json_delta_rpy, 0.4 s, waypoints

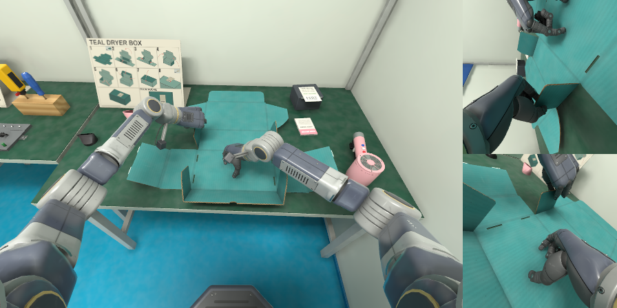R 553 6 17, -10 18 -98, 87 49 0, 35, tips 15 12 124, 15 79 125, 6 43 75, -10 40 66, -22 39 60. L 722 134 76, 65 -2 -76, 3 100 1, 0, tips 16 -37 124, 17 -50 125, 7 -43 72, -10 -40 64, -21 -40 57. Base. Head 0 50. Camera 111 1 635, 64 0 -77, 0 -100 0

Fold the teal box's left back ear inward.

{"right": {"position": {"x": -3.7, "y": -2.2, "z": -9.8}, "rotation": {"roll": -0.1, "pitch": -0.1, "yaw": 0.0}, "grip": 0.18, "thumb": {"thumb_x": 0.6, "thumb_y": 14.9, "thumb_z": -1.4}, "index": {"index_x": 1.1, "index_y": -13.4, "index_z": -1.6}, "middle": {"middle_x": 0.0, "middle_y": 0.0, "middle_z": -3.0}, "ring": {"ring_x": 0.0, "ring_y": 0.0, "ring_z": -3.0}, "little": {"little_x": 1.0, "little_y": 0.0, "little_z": -3.0}}, "left": {"position": {"x": -46.2, "y": 1.9, "z": 26.8}, "rotation": {"roll": -0.2, "pitch": 5.3, "yaw": 0.1}, "grip": 0.01, "thumb": {"thumb_x": 0.8, "thumb_y": -15.6, "thumb_z": -5.8}, "index": {"index_x": 3.0, "index_y": 16.0, "index_z": -7.0}, "middle": {"middle_x": 0.0, "middle_y": 0.0, "middle_z": -4.6}, "ring": {"ring_x": 0.1, "ring_y": 0.1, "ring_z": -4.6}, "little": {"little_x": 0.8, "little_y": -0.5, "little_z": -2.7}}, "base": {"forward": 0.2, "left": 0.6, "turn_left": 0.0}, "head": {"pan": -0.2, "tilt": 0.0}}
